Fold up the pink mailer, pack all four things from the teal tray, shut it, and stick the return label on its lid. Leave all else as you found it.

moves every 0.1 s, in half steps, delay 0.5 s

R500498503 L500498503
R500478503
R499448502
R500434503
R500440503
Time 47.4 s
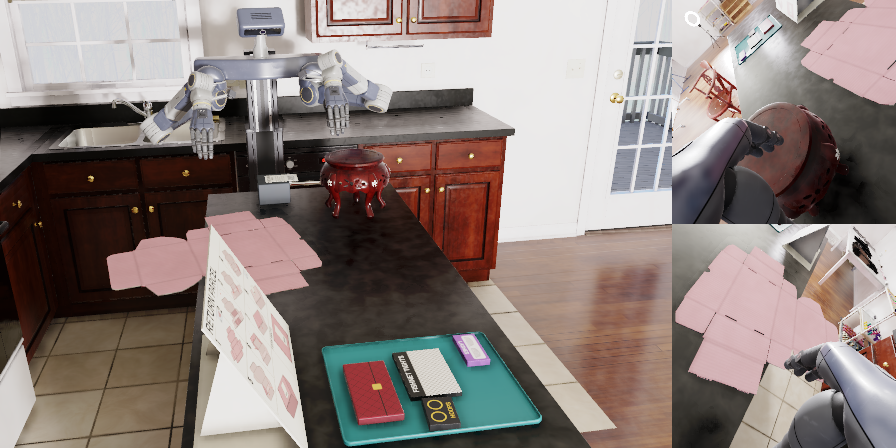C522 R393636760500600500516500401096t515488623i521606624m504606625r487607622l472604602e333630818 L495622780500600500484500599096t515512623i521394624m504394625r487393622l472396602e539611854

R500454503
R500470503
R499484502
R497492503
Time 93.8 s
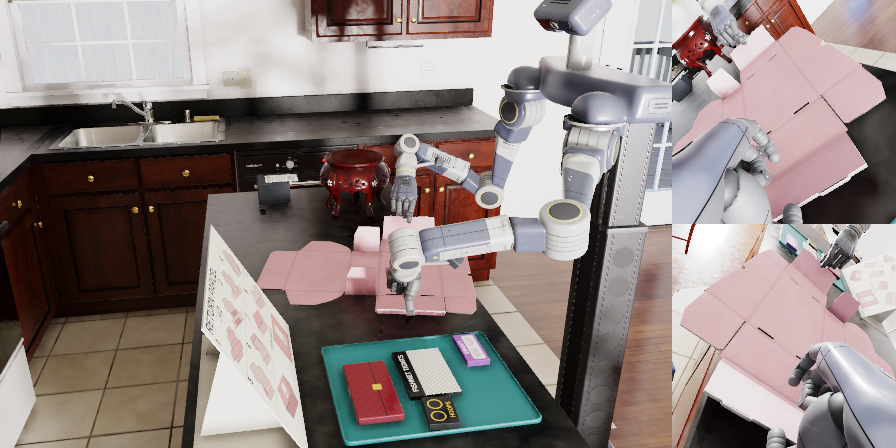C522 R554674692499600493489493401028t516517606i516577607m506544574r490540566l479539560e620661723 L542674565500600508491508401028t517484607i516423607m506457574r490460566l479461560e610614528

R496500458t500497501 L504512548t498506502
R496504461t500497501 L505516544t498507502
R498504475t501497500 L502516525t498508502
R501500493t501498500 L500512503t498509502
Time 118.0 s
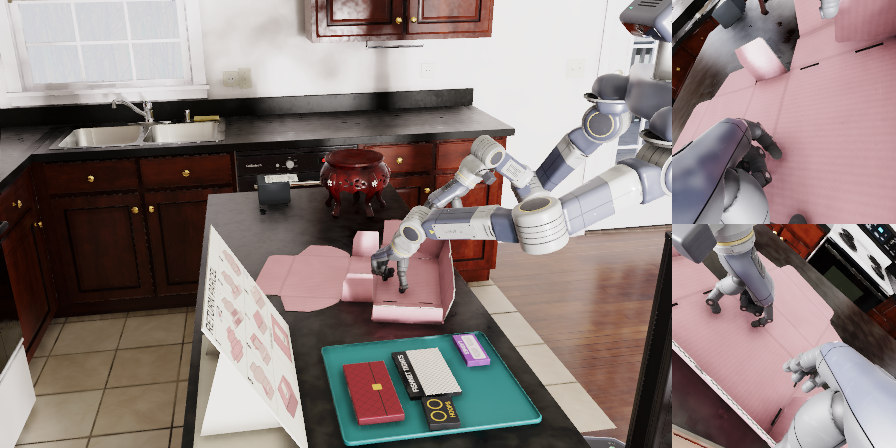C522 R571660638500600500401500489096t515488623i521601626m504600626r487601623l472595607e642650689 L536684608500600501549501413041t514491617i515414619m506457574r490460566l479461560e599613531

R500496497500498500500t500504501i500498500m500494500r500494500l500497502 L542404462499492507500t500501501i500499499
R482492493500486500500t500511501i500491500m500488500r500487500l501491505 L555422452501490508500t499502500
R459492490500476500500t499515501m500488500r500487500 L565444444502492510500i499499499
R449496486500472500500t499513500i500494498m500488500r500487500l501491504 L571472437502494507500e557464422
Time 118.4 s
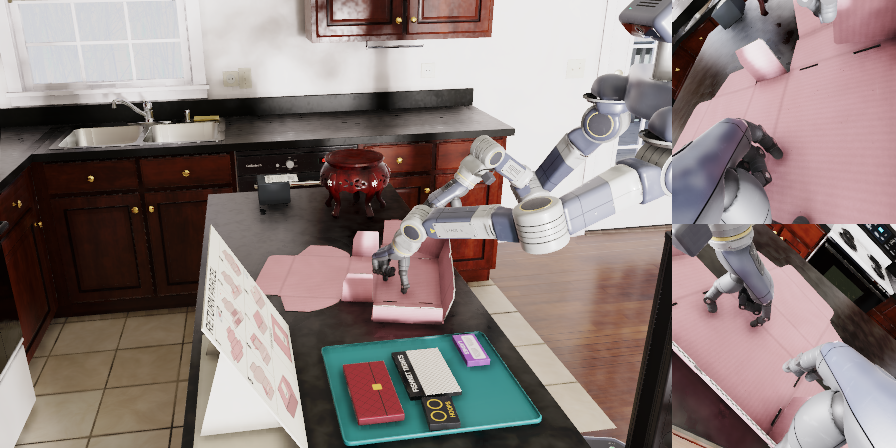C522 R570660638501600500401501489096t515488623i521601626m504606625r487607621l472604602e642651689 L537680606500600500548500412046t516495622i515412625m506457574r490460566l479461560e599608525

R447504482500472500500t500511500i500493499m500488500r500487500l500491503 L574492429502498507500e567478423
R445514478500474500500t500511500i500490500m500488500r500488500l500491502 L580504426501500508500e576490428
R446522474499476502500t500506500i500494500m500495500r500495500l500492501 L583508426499500507500e584492430
R456530474499480502500t500504500i500495500m500495500r500497500l500494500 L583510426501500506500e593496435
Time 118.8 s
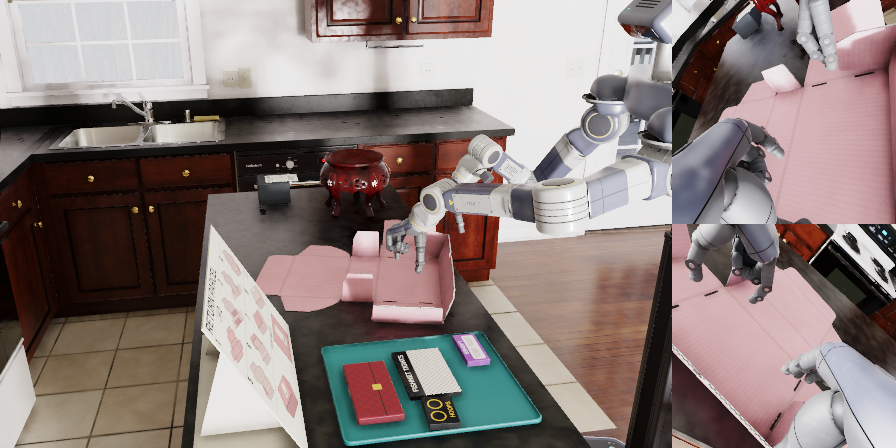C522 R567659637501600500402501482085t516496624i521594627m504598625r487597621l472599605e638648690 L547662597493600501553504416047t515496623i516411625m506457574r490460566l479461560e607594508

R465538479500484503500t500499500i500499500m500499500r500498500l500496500 L581510427502500507500e603500442
R480546486500490503500t500509500i500495500m500497500 L579514430499500507500e605502452
R489546494499496502500t500502500i500498500 L568520437499500507500e595500467
R496544499t501510499i500494500m500496500 L546534455
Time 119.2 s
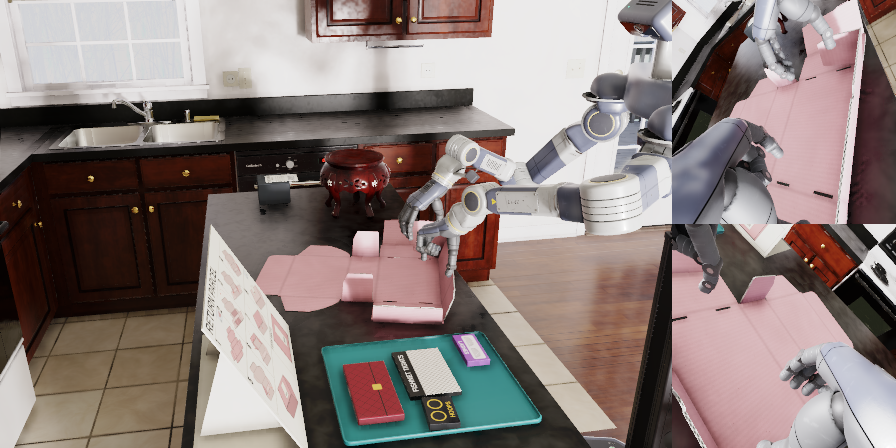C522 R554661633502600501408502462058t515511625i521584626m504583625r487582621l473587609e630642689 L563660581487599502555509417047t515496623i515410624m506457574r490460566l479461560e625590491

R502546501t500498500i501500500m500499500 L522550474
R500542503500500500500t500497500i500501500 L499562489500502500500
R500534503 L488564498
R502522501m500501500 L490550502
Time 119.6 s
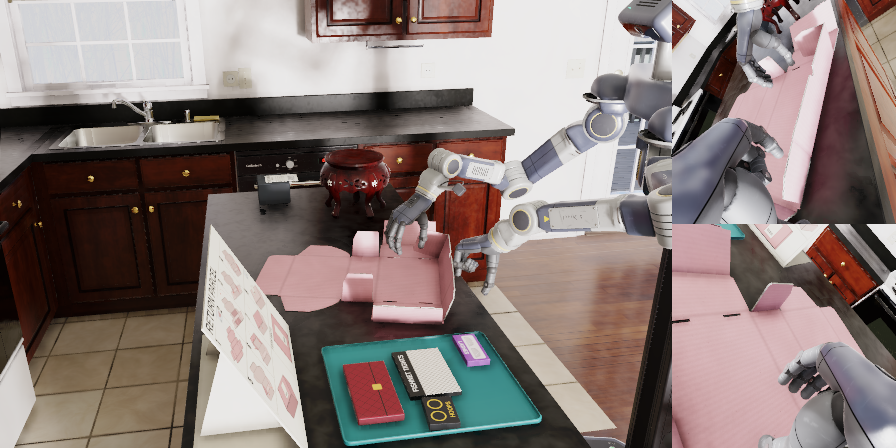C522 R547670628501600501412501452049t515516625i521580626m504580625r487580621l473582609e629642686 L580663565481598502554513417047t515496623i515410624m506457574r490460566l479461560e648590480

R504514501 L496530502
L502512501
L502502501
hold
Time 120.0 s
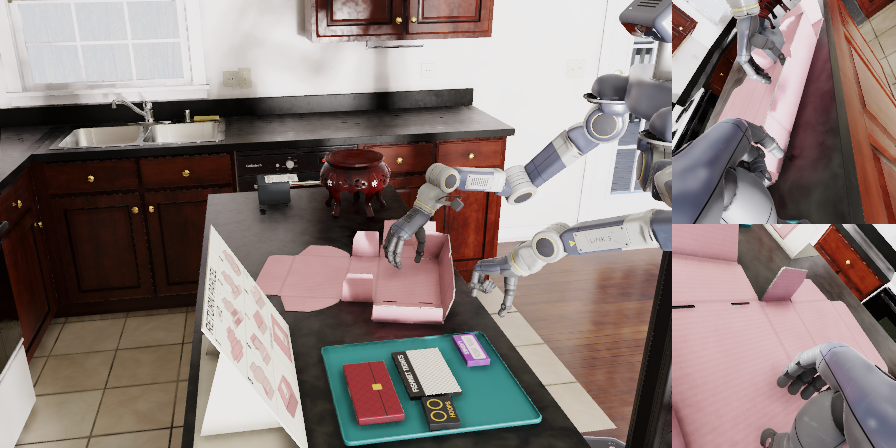C522 R547679628501600500412501452048t515516624i521579626m504579625r487580621l473582609e632645685 L583674559479598503553514417047t515496623i515410624m506457574r490460566l479461560e650597480

hold
hold
hold
R504498501 L503498503
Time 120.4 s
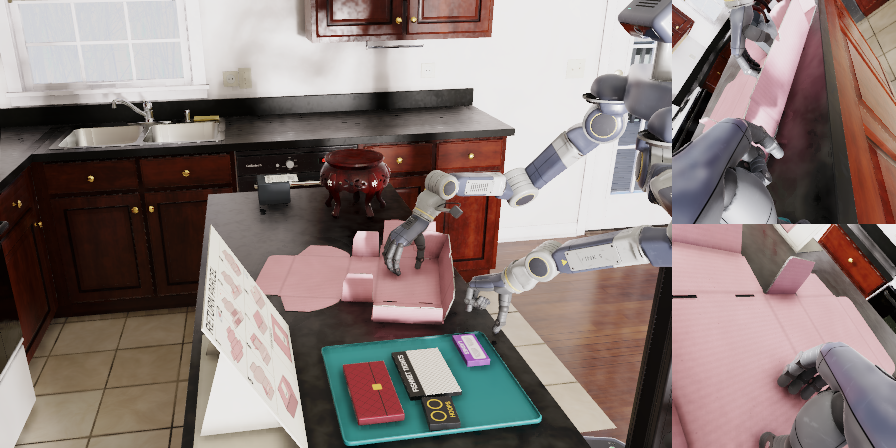C522 R547682628501600501412501452050t515515624i521579626m504579625r487580621l473582609e632646684 L582680559480598503553514417047t515496623i515410624m506457574r490460566l479461560e649600481

R506496502
L502500504
hold
hold
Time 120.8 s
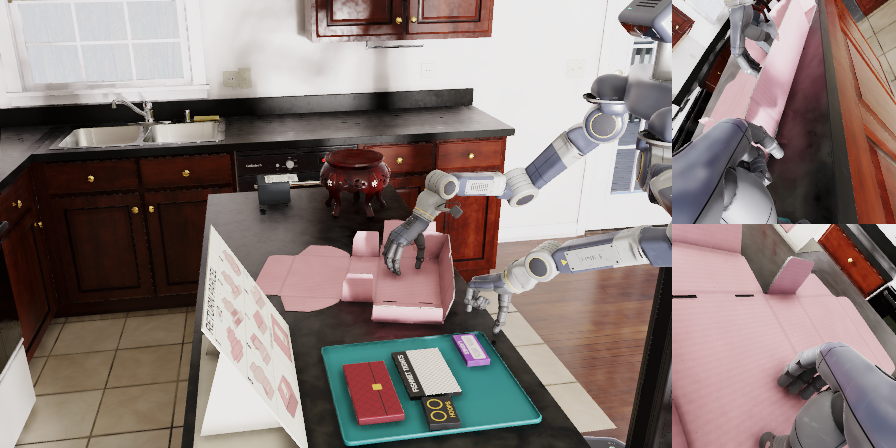C522 R547682628501600501412501452050t515515624i521579626m504579625r487580621l473582609e632646684 L582680559480598503553514417047t515496623i515410624m506457574r490460566l479461560e649600481

R502500501 L499500502500498500500
R502508501 L480504502502488501500
R502518501 L459508502503478500500
R503524503 L452506504506472499500
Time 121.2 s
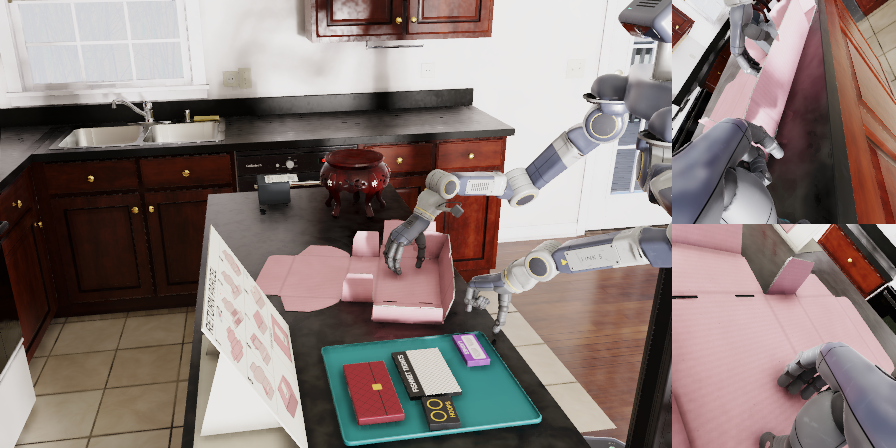C522 R547682628501600501412501452050t515515624i521579626m504579625r487580621l473582609e633646684 L582680560480598503553514417047t515496623i515410624m506457574r490460566l479461560e649601481

R505530504 L455504510506468499500
R505532504 L457502517506466499500t497499500
L460502526507466501500t499500501i500499501
L463498535507466498500t501501502i500498502
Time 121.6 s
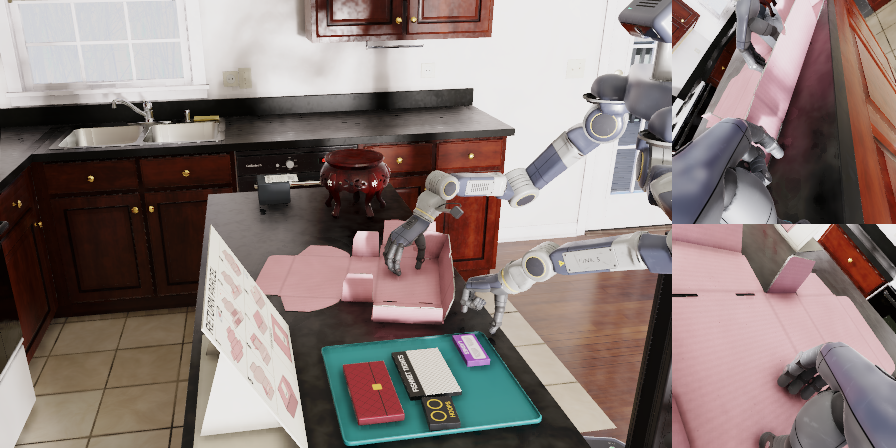C522 R547683628500600500412500452049t515514624i521578625m504579625r487580621l473582609e633647684 L577681560480598502560515422047t515496623i515410624m506457574r490460566l479461560e650609482

Ri501502500 L470496540505464494500t501502501i500496501
L476488545505464491500t501502501
Rm500501501 L485478550503466490500t500501500
Rm500502501 L491470552503466487500
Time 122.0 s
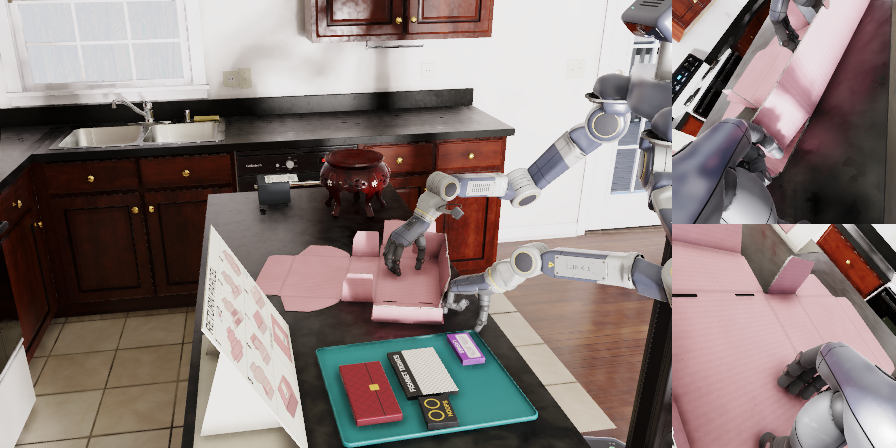C522 R547683628499600500412499452050t515514624i521578625m504579625r487580621l473582609e633646684 L568682563479598503578518440048t514497623i515411624m506457574r490460566l479461560e652629490

Ri500503501 L492468553502468486500t500498499i500501499e430510553
Rt499501501 L492472553500470487500t500497499i500503499e425498549
L495476550499474489500t500493500i501507500m500500499l500500499
Rm499502501 L500486550499486489500t501481500i502518499m500500497r500500497l500500498
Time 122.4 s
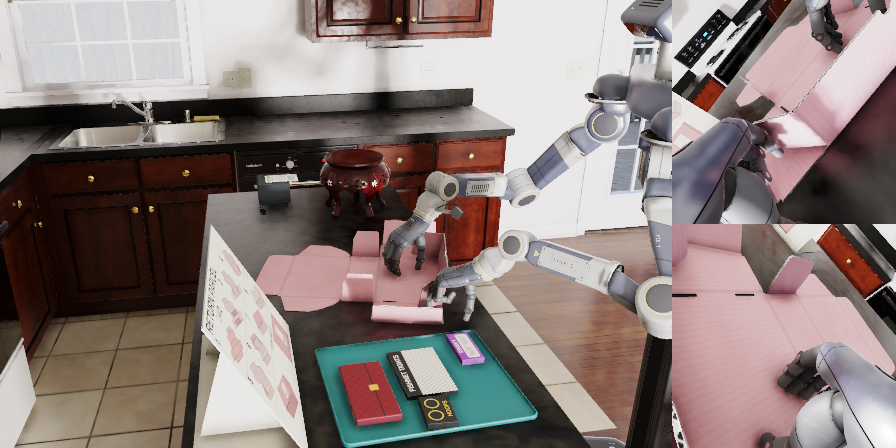C522 R547683628500600500412500452050t515514624i521578625m504579625r487580621l473582609e633647684 L564680571485599502591515461051t515499625i515408626m506457574r490460566l479461560e648641500

Rm499502501 L503496547499496492500t501480499i502520498l501500497
Ri500504501 L501502537499500494500t501475497i502523496m500500497r500500497
L501504527t501483497i501515496m500500497r500500497l501499497
L502504523t502485497i501511497m500500497
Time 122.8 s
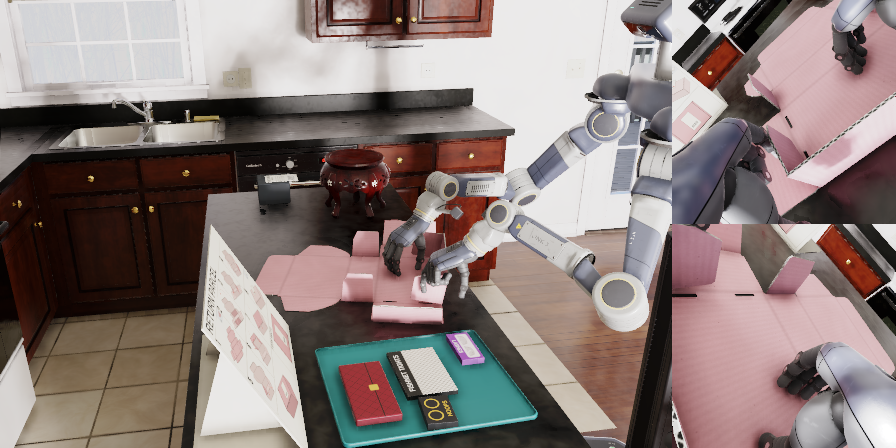C522 R547683628500600500412500452049t515514624i521578625m504579625r487580621l473582609e633646684 L562674582494600501599506485048t515496624i515411625m506457574r490460566l479461560e634645512

Ri501504500 L503504518t503488496i501508497m500500497r500500497l500500498
Ri501505500m500503501 L503504515t503491497m500500497r500499497l500500498
Rm500503500 L504504514t502494498m500500497l500500498
Ri500504500 L504506511t502497499i500501499m500500497r500499498l500499498
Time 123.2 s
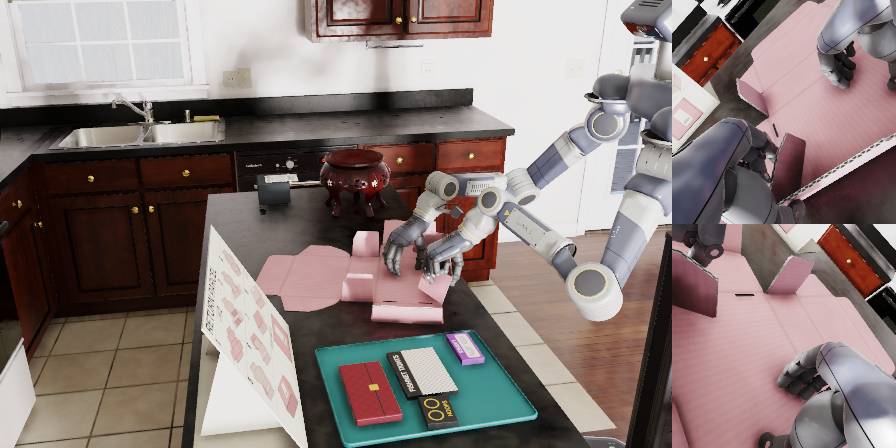C522 R547683628500600500412500452049t515514625i521578626m504579625r487580621l473582609e633646684 L563673591500600500599500489011t515472623i517436622m506457570r490460562l479460556e624644521

Rt499500500 L504506511t502497499m500500497r500499498l500499498
L504506508m500499498
L503504505r499499499l500499499
Rm500501501 L503504505r499499499
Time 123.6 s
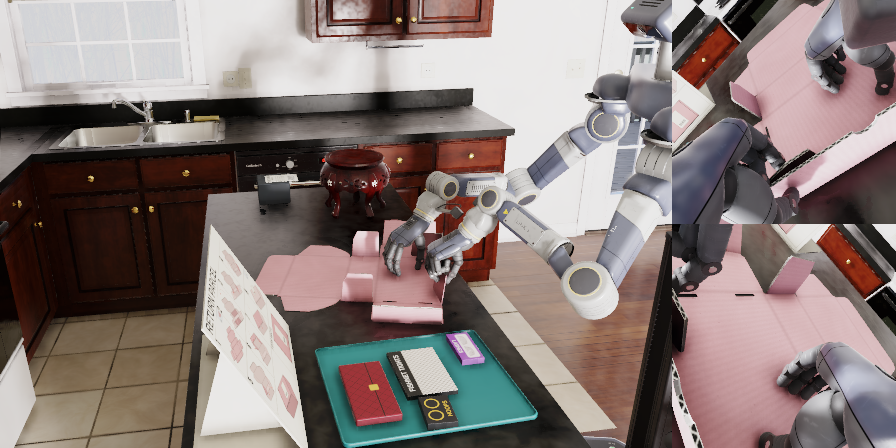C522 R547683628500600500412500452050t515515625i521579626m504579625r487580621l473582609e633646684 L564674594500600500599500489001t516465621i517442620m506456566r490459558l479460553e623644523

Rt498500500 L502504507
Lr500499499
L500502503
Le497496497
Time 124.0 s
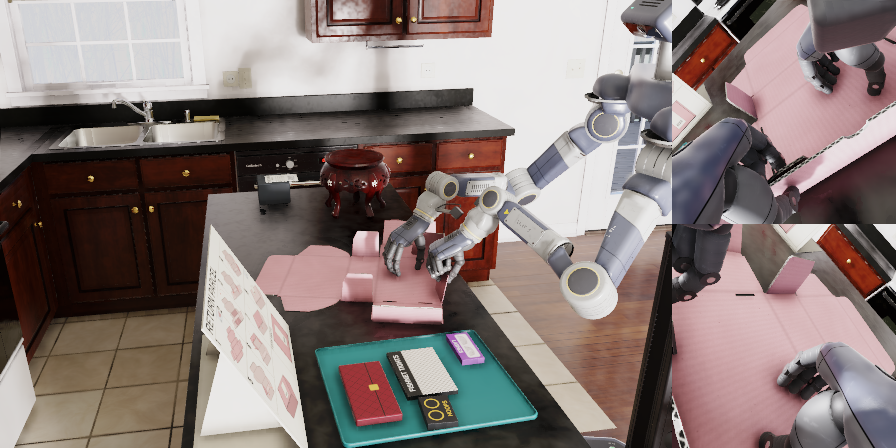C522 R547683628500600500412500452050t515515624i521580625m504580625r487580621l473582609e633646684 L565675595500600500599500489001t517464621i517442619m506456563r490458557l478459551e623645523

Rt498500501 L502502501
hold
hold
L499500502
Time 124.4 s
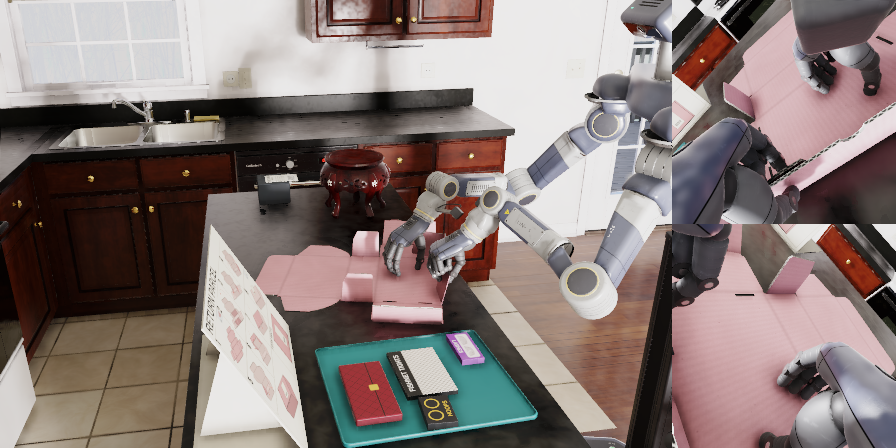C522 R547683628500600500412499452050t515514624i521579625m504580625r487580621l473582609e633646684 L566675596500600500599500489001t517464621i517441619m506455563r490457556l478458551e623645524

Rm501501501
hold
Ri499503500
R506532502
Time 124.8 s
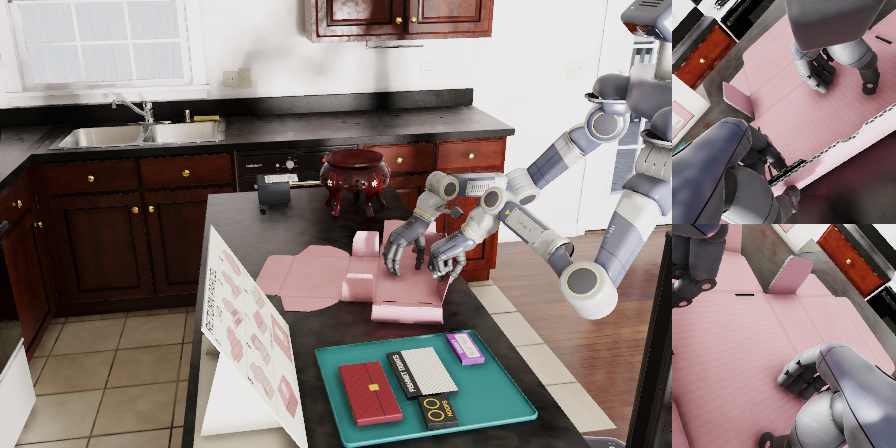C522 R547683628500600500412500452050t515514625i521580625m504580625r487580621l473582609e633646684 L566675596500600500599500489001t517464620i517441619m506455563r490457556l478458551e623645523

Rt498500500m500501501
Ri500501500
Rm500501501
hold
Ri501500500
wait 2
Ri500499500 Lt501497499
Rt497501500 L499502502i500500501
L497502503
Ri500498500
L499502502i501501499
hold
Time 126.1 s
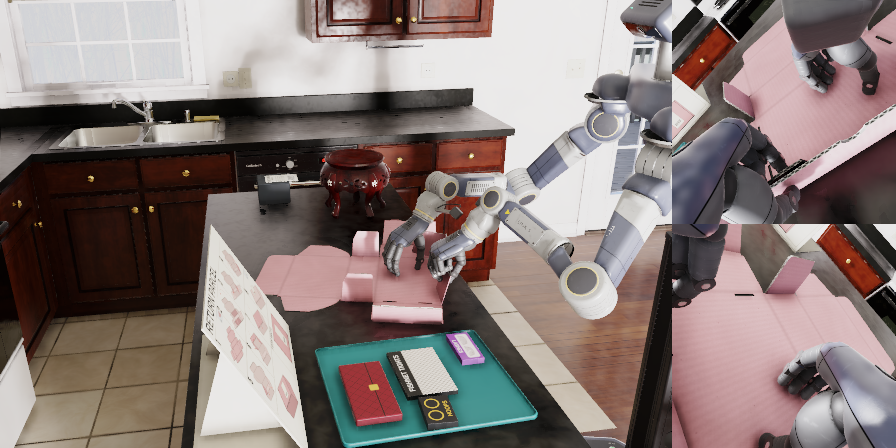C522 R546683628500600500412500452051t515514625i521581625m504579625r487580621l473582609e632646684 L566675596500600500599500489001t517464621i517441619m506455563r490457556l478458551e623645523

Rt497502500i500498500 Li500501499
Rm501502501 L499500502t500499500i500501500
Ri500497500 L496498502500502500500t499500500i500500501
L496496502t500501501i500500504
L499494502500502500500t500502501i499499504
Rt497503500m500503501 L500488500500506500500t500503502i499497504
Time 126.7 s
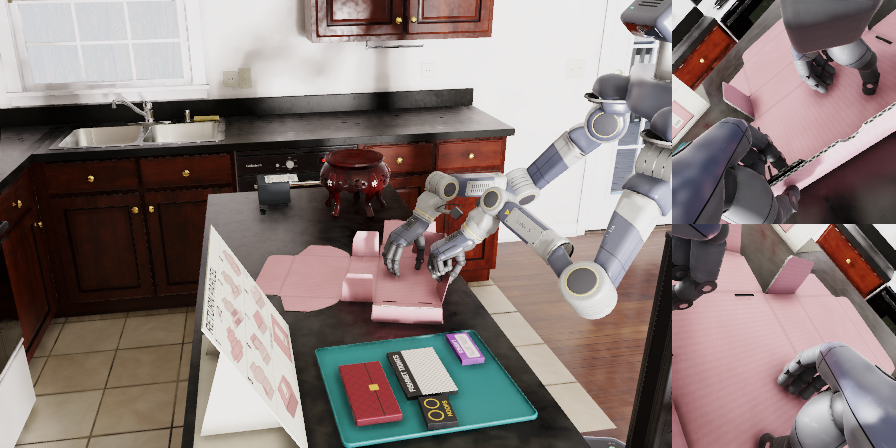C522 R546683628500600500412500452051t515513624i521580625m504579625r487580621l473582609e632646684 L566675596500600500599500489001t517464620i518441620m506455563r490457556l478458551e623645524

Ri500497500 L500480500500508500500t500516505i499484505m500501503r500501502l500501501
L499470502500512500500t500532504i499466502m500501505r500503503l500500503
Ri500496500 L499460502500516500500t499535501i499460497m500500506r500502506l501502504
L500454500500518500500t499527497m500500506r500501504l501502506e480472486
L500448500500520500500t499515497i500489497m500500506
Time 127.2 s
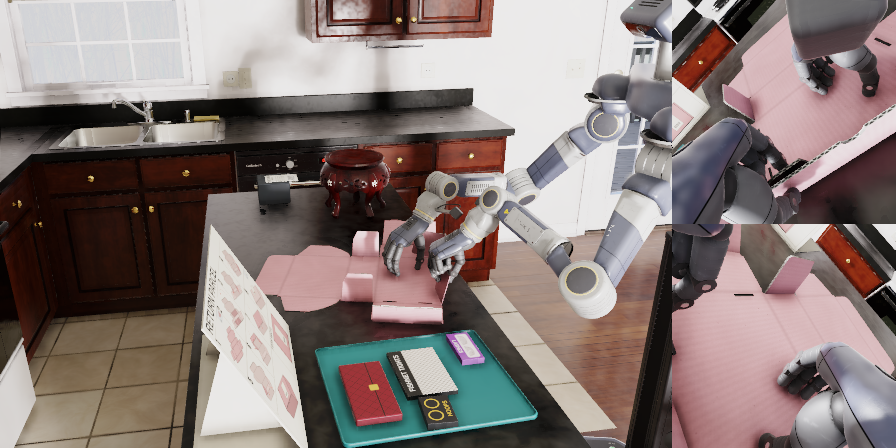C522 R546683628500600500412500453051t515513624i521580625m504579625r487580621l473582609e633646684 L566674597500600500599500487004t516467622i517439624m506455563r490457556l478458551e622644523

L499458502500518500500r500500502l500501504
L499480502t500504499r500500502
Ri500496500 Lm500500501r500500502
Rt497504499 Lr500500502
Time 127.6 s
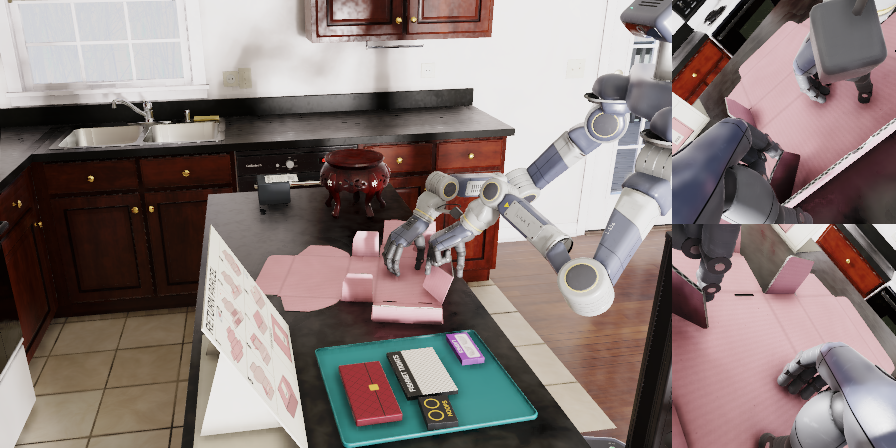C522 R546683628500600500412500453051t515514624i521580625m504579625r487580621l473582609e633646684 L566667596500600501597500477057t516501626i515401626m506456569r490460560l478460555e620640521

Ri500495500 Lr500500502
Rt497504500 Lr500500502
Li500499500
Lm500500501
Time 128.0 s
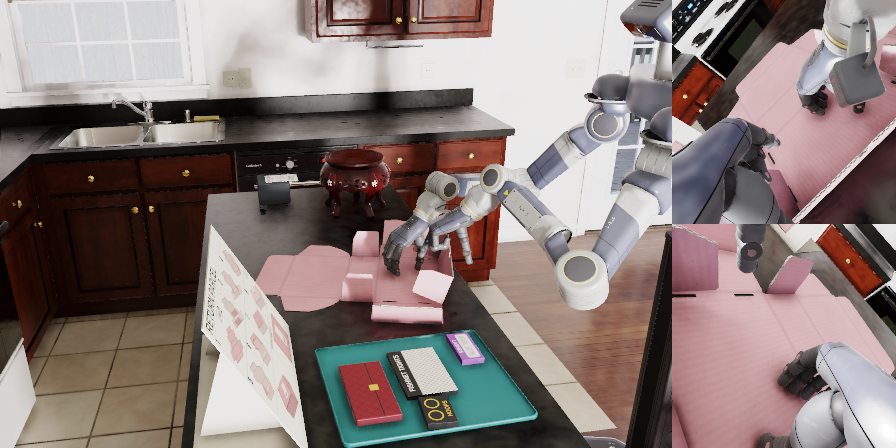C522 R546683628500600500412500453051t515514624i521580625m504579625r487580621l473582609e633647684 L566659596500600500595500467070t515511624i515395624m506456574r490460563l478461559e618637519

Rm500503501 Li502499500m499499512r500500503l501500501
Li504499500m498489532r499498527l502502514
Rt497505500 Li505499500m498461546r497473551l499490538
Ri500495500 Lm499441536r497441549l493458546
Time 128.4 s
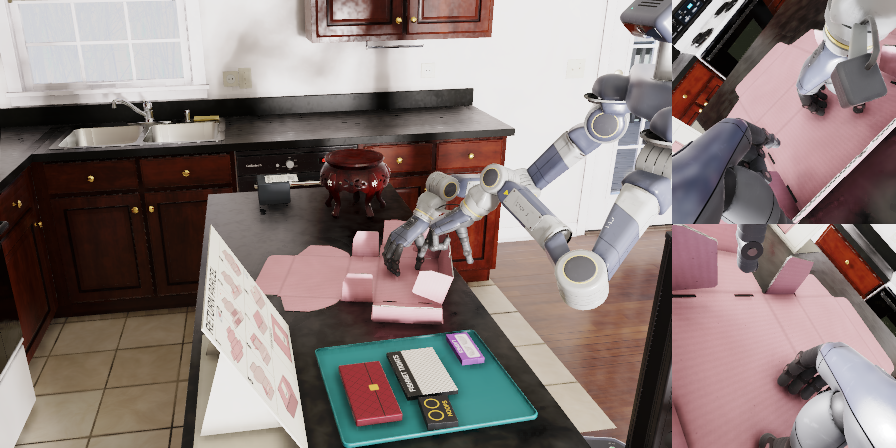C522 R546683628499600500412499453051t515514624i521580626m504579625r487580621l473582609e633647684 L566659596500600501595500468071t515512623i515395624m506456574r490460566l478461560e618637519

Lm500450517r499442527l491438528
Lm500477502r500460504l495451505
Lm500491499r500483498l499476494
Ll501490495
L485498496497510503500t500492501i500512501m500508500r500508499l500508503
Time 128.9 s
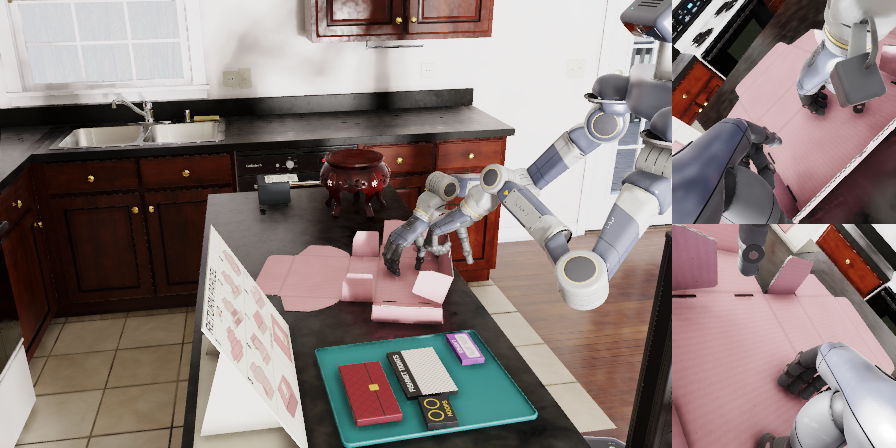C522 R546683628499600500412499453051t515514624i521580626m504579625r487580621l473582609e633647684 L566660596500600501595500468077t515512623i519395624m504444609r489457596l480463578e618637519

L462492486498528509500t500489501i500516501m500513500r500512500l500511504
Rt497505500i500494499m500503501 L447488476498540512500t500486501i500513500m500512500r500512500l500509504
L444488474497544513500t500488500i500511500m500512500r500512500l500509501
L444488477497544513500t500488500i500513500m500512500r500512500l500512500
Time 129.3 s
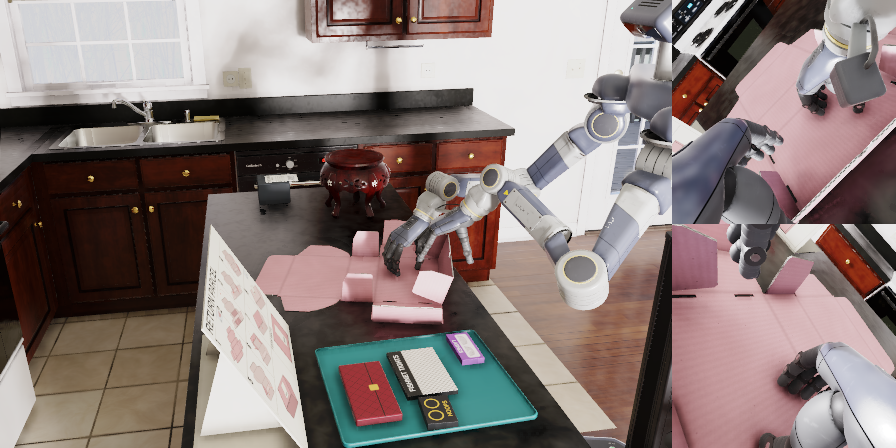C522 R547683628499600500412499453051t515514624i521580626m504579625r487580621l473582609e633647684 L566660596500600501595500468096t515512623i521394624m504395625r487394622l472403606e618637519

Rt497505500i500501500 L443488478498544514500t500488500i500513500m500512500r500512500e498472477
R506522492i500504500 L442490483497544516500t500488500i500512500m500512500r500512500l500510499
R505506473i500505500 L444496490494542516500t500489500i500511500m500512500r500512500l500504500
R506500455i500504501e485494487 L447502498492542516500t500490500i500505500m500511500r500511500l500505500
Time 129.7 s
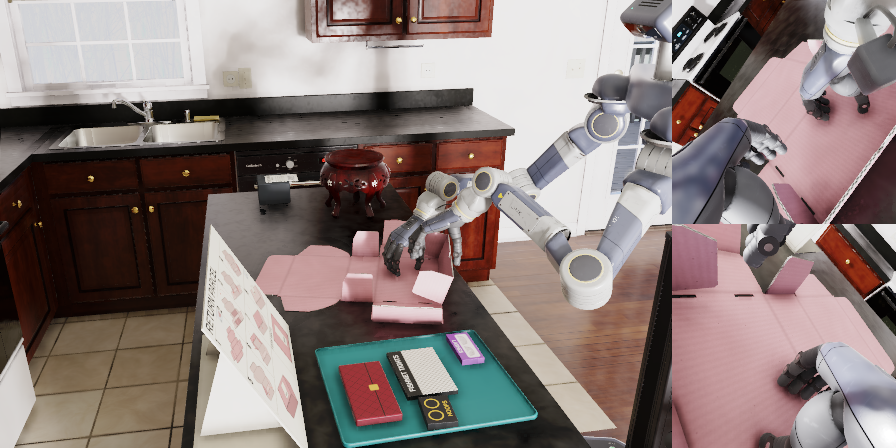C522 R547683628500600500412500452049t515514624i521577625m504580625r487580621l473582609e633647684 L557658593493600499585505447075t515499625i521411625m504407625r487407622l472411609e618633514

R505502450t501502500m501503502 L450504500490542518500t500491500i500504500m500505500r500505500l500503500
R507504457t503497500 L454504506489540519500t500497500m500504500r500504500l500503500
R509508474t503496500 L455504507486540520500i500501500m500501500
R507512488m501502501 L454508508487540518500t500495498i500504499m500503499
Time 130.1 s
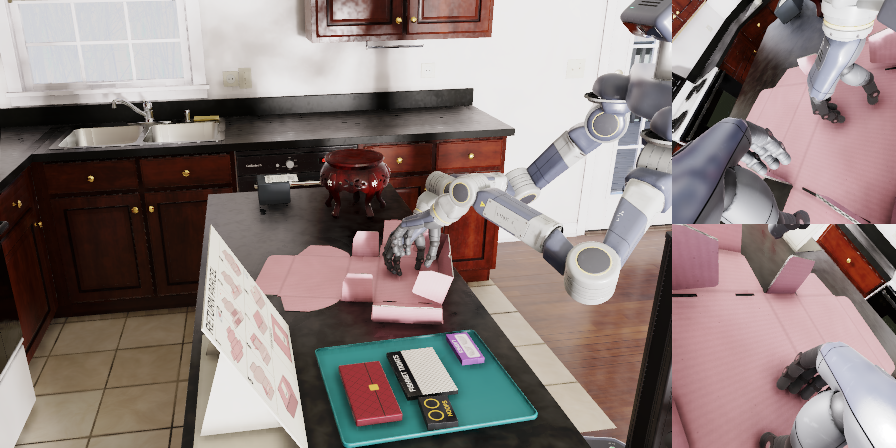C522 R547683627500600501412501453048t512515624i521577625m503580625r487580621l473582609e632646683 L544655588482598501561512422044t515484625i521427625m504423625r487423622l472426609e616628511

L451508509487540518500t500498500i500501500m500501500
L451512506487540518500t500495499i500502500m500501500
L454516506489538517500t500492498i500504499m500502499
Rt500499500m501502500 L461524504491530514500t500501500i500499500m500499500
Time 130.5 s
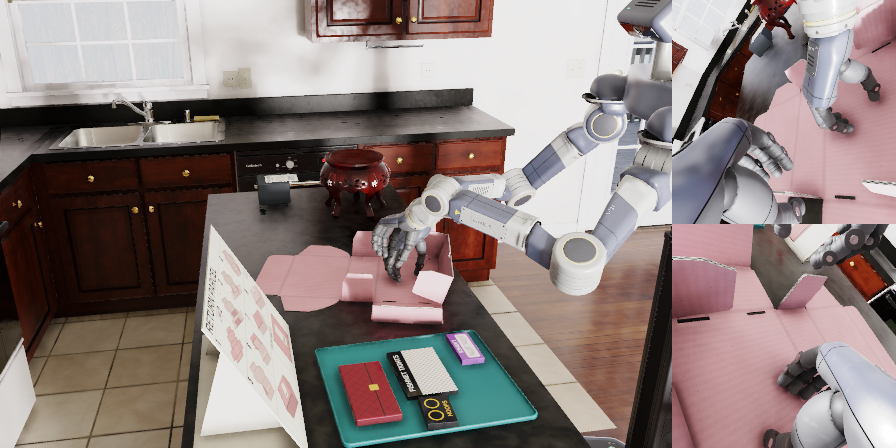C522 R547683618500600501412500452048t514517624i521580626m504580626r487580621l473582609e629645680 L531656589470595501533511406028t515476625i521432625m504432625r487431622l472430609e610624516

L467536502494520511500
Ri500500499 L474546499496510507500
L480552499
L487546500
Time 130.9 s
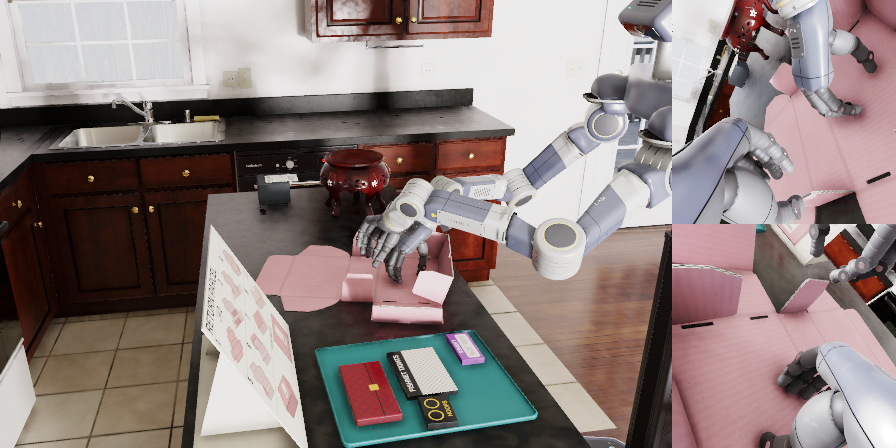C522 R547683618499600500412499452050t515515624i521579626m504579626r487580621l473582609e629645680 L520658591459591503502504400023t515472624i521434625m504433625r487432622l472430609e604621526

L493532499500500500500
Ri500500501m500501501 L498518499
hold
Rt501499500
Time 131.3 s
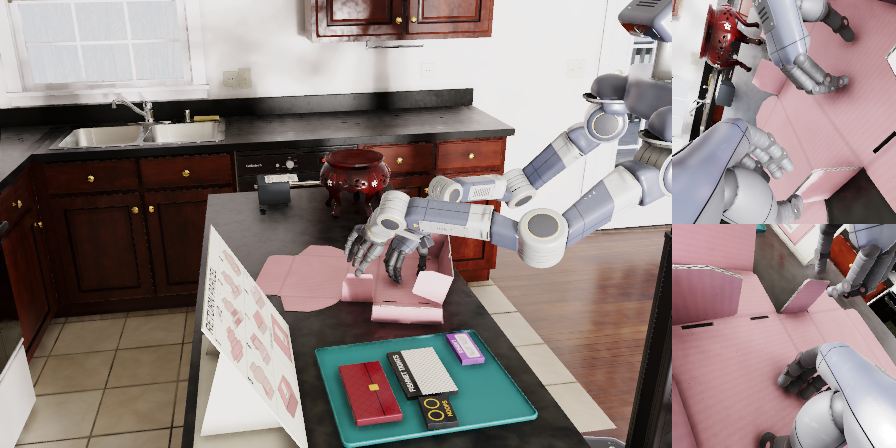C522 R547683618499600500412500452050t515515624i521579625m505580625r487580621l473582609e629645680 L513665591454588505489500401025t515473624i521433625m504432625r487432622l472430609e601621532

Rm500501501
hold
hold
hold
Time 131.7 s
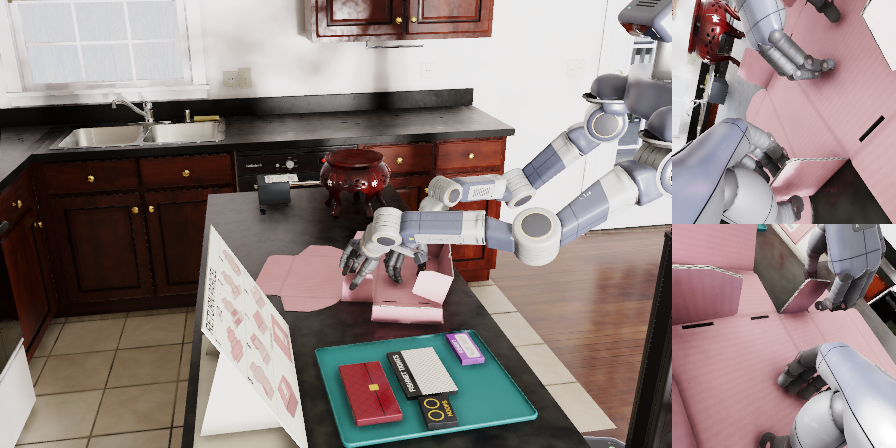C522 R547683618500600500412500452050t514514624i521579625m505580625r487580621l473582609e629645680 L511673591454588505489500401025t515473624i521433625m504432625r487432622l472430609e600622537

Rt502500501i501501500m499501501 L503496500
hold
L504498498
Rm500501500
L503500500
R506512499 Lt500497500i500503500m500504500r500503500l500504500
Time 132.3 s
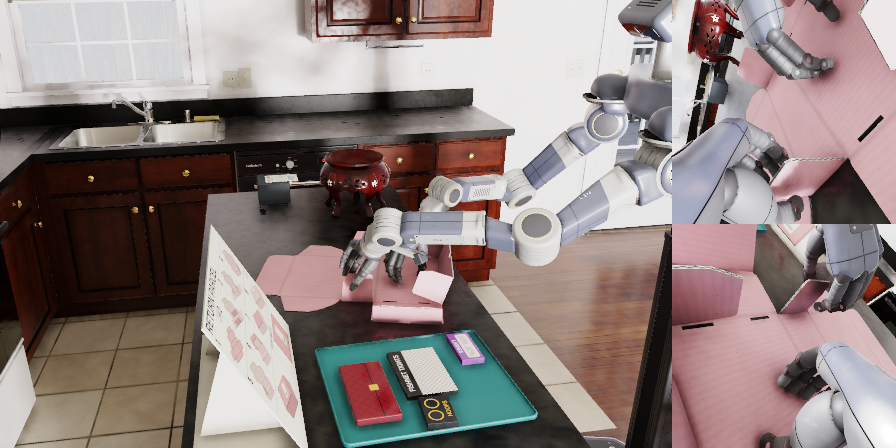C522 R547683618499600500412499452050t515514624i521579626m504580625r487580621l473582609e629645680 L511673591453588505489500401025t515473624i521433625m504432625r487432622l472430609e600622537

R506522499i499499500 Li500502500m500501500
R504534498m500500501 L500498500t501488497i500506498m500503499r500505500l500505500
R506546499t503500500m500500501 Lt500497500i500504500m500504500r500505500l500504500
R506556499m500501500 Lt499499501
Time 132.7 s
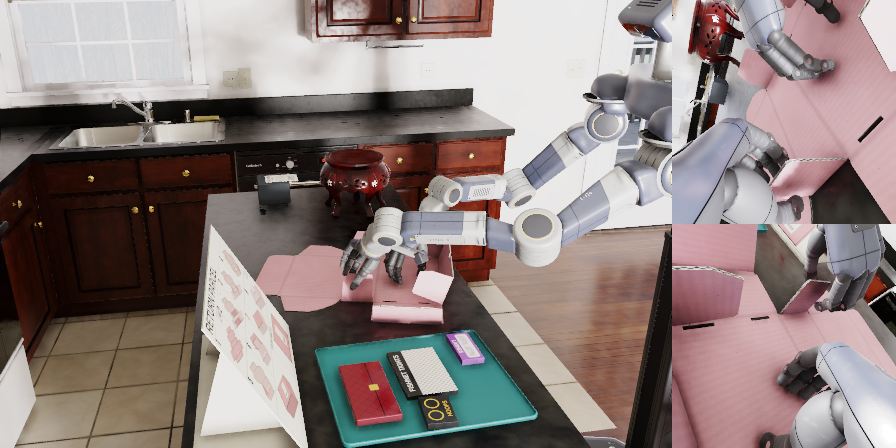C522 R547683617500600500412500452050t514515625i522580626m504580625r487580621l473582609e629645680 L511673591453588505489500401025t515473624i521433625m504432625r487432622l472430609e601622537

R507558501 L496504499t499502502m500504501
Rt504503500i500502500 Lt500497500i500502500m500501500
Rt504504500i500503500 Lt502484494i500509497m500504498
Lt500497499i500501499m500501499r500504500l500504500
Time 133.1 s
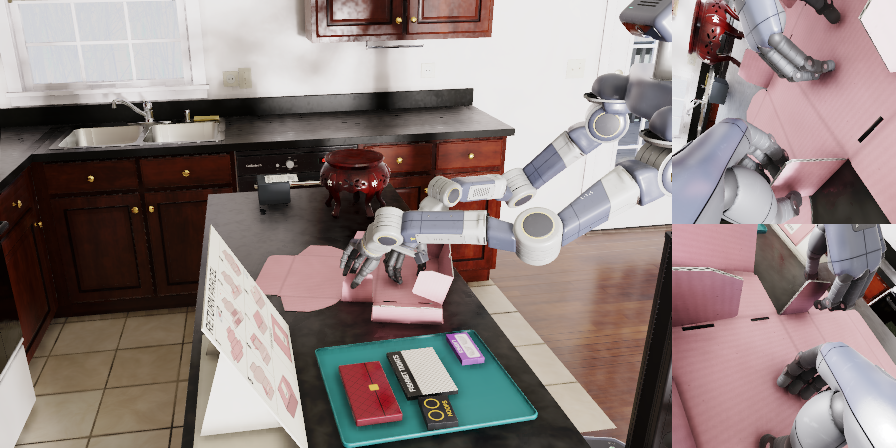C522 R546683617499600500412500452051t514513625i521578625m504579625r487580621l473582609e629645679 L511673591453588505489500401015t516466623i521437624m504435625r487437622l472435609e600622537

Rt505506501i500504501m500503501 L497500500t501491497i500504499m500503499r500505500l500505500
Rt505507501i500505501 Lt501484494i500508497m500505499
Rm501504501 Lt503475488i499513495m500507497
R509556502t505508501 L497502500t503478489r501506498
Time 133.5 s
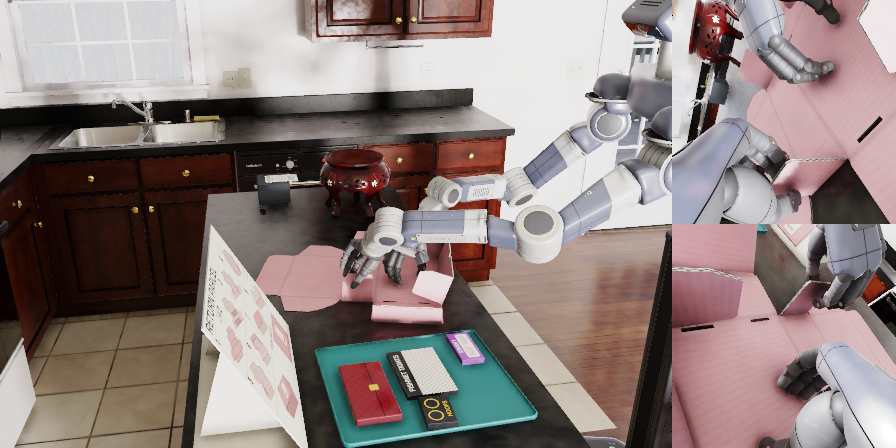C522 R546683617499600500412499452052t514511624i521577625m504578625r487580621l473582609e628644679 L511673591453588505489500401007t516463623i521442624m504440625r487439622l472437609e600622538

Ri500505502m500504502 L508496499i499514494m500507497l501502500e504500480
Rt506509502 L518490497t503479489m501508497
Ri500506501 L524492496t503478489l500502500
Rt506510501 L527494496t503476488i500514495l500502500
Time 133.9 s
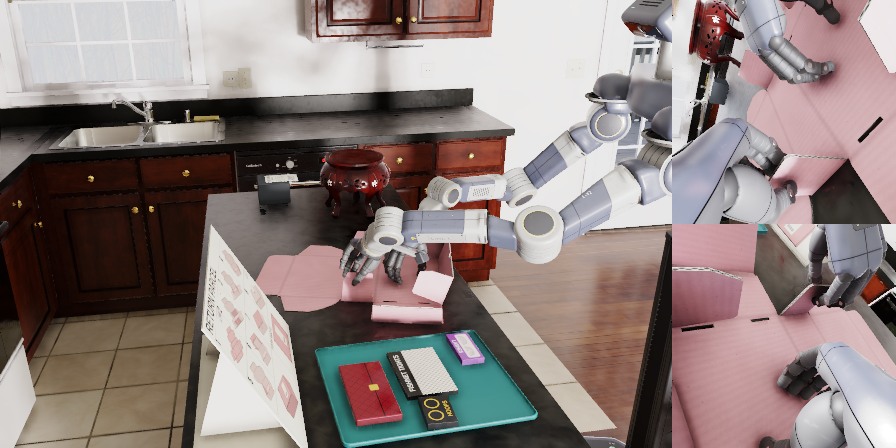C522 R546683617499600500412499452052t514511624i521577625m504578625r487580621l473582609e628645679 L511672591453588505489500401000t516456621i521444624m504443624r487443622l472442609e600622538

Rt506510500i500507500 L529498496m500507498
Ri500508500 L531502497t505475487
Rt506511499 L531504497t506474487i501514494l500501500
Ri500508500 L531508494
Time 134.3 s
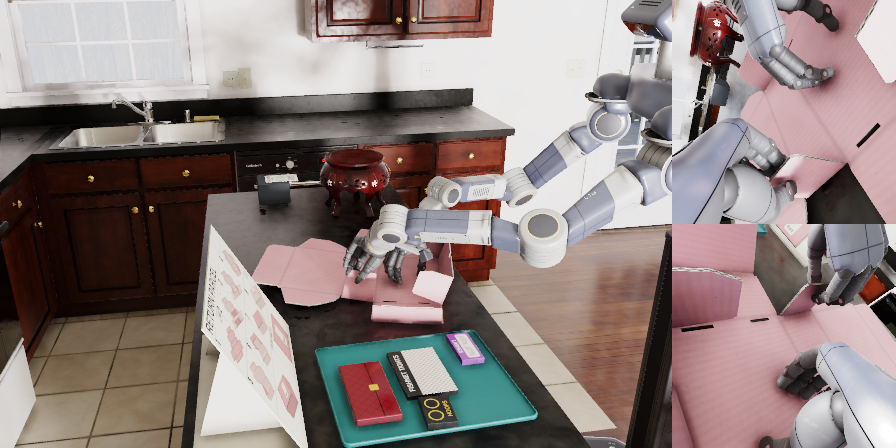C522 R546683617499600499412499452052t514511625i521577626m504579625r487580621l473582609e628645679 L514671590452588505489500401000t515457622i520444624m504444624r488445621l473443609e601622534

Rt506512499 L531510494t507473486m500507497l500501500
Rt506512500i501507501 L531512494
L528516495e515508479
Rt507512500 L528518495t509473486i498515494r500503499
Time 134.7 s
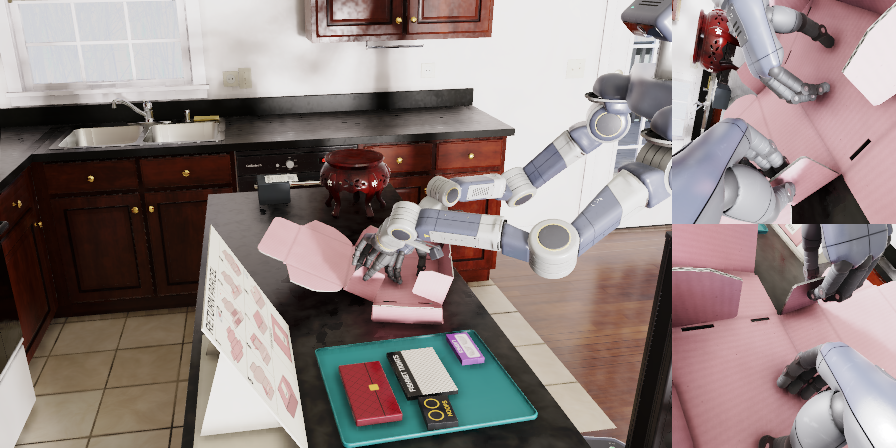C522 R546683617500600500413500451052t514512625i521578625m504580625r487580621l473582609e628644679 L520669590452587505489500401000t513457622i520445624m504445624r488445621l472445609e606626527

Rt507513500 L526518493
Ri500506500m499501501 L525520495
L522524495
L522524495
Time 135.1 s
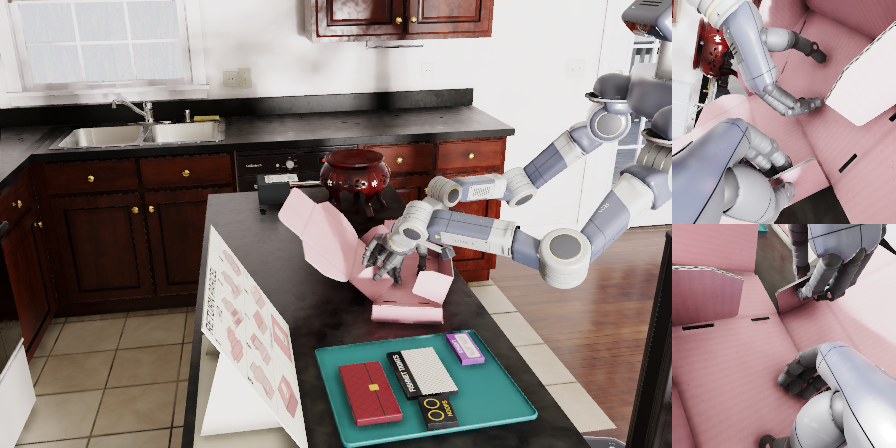C522 R546683617499600500413499451053t515513624i521580625m504580625r487580621l473582609e628644679 L526669589452587506489500401000t512457622i522445624m503445624r488445621l472446609e610628522

Rt507513499m499500501 L524526494t510473486i501516492
Ri500504500 L524526494
Rt507514499 L522524492l500502499
Rm499500501 L522520492
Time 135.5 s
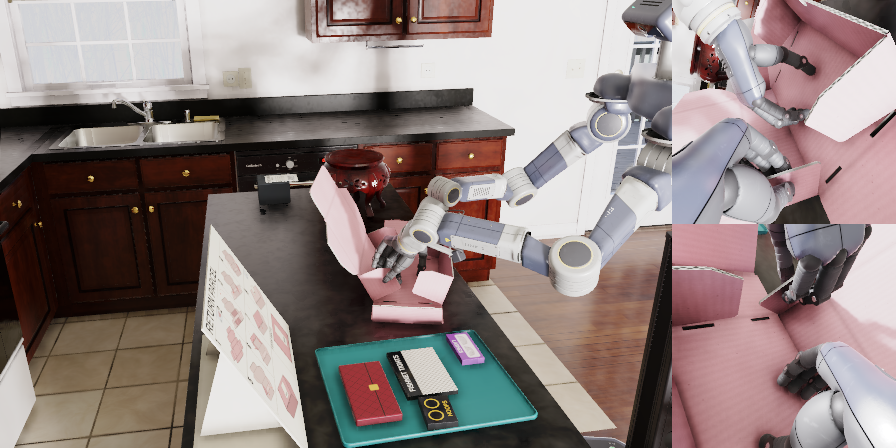C522 R546683617499600500413500451052t515513625i521580626m504581625r487580621l473582609e628644679 L531670589452587506489500401000t513457622i519445625m503445624r487445621l472446609e612630519

Rm499500501 L517514496
Rt507515499
Ri501504500m499500501
Rt508516499i501504501 Lt509471484i496515493m501506498l501501500
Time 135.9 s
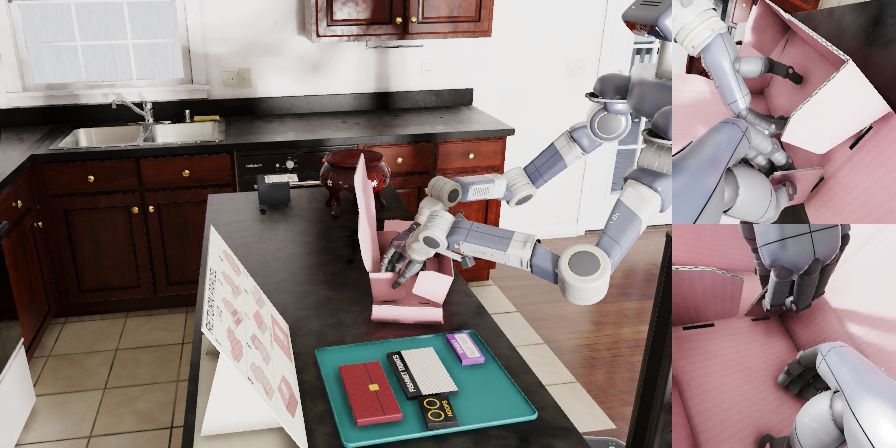C522 R546683617500600500413500451053t514513624i521580625m504580625r487580621l473582609e628644679 L537674588452587506489500401000t515458623i524446625m503445624r487445621l472446609e618634517

R507554501m499499502
R507538504t508517499i500503501
R507518504 Lt510470483i497517492m501507497
R506498505t505514499m499499501 L504504495
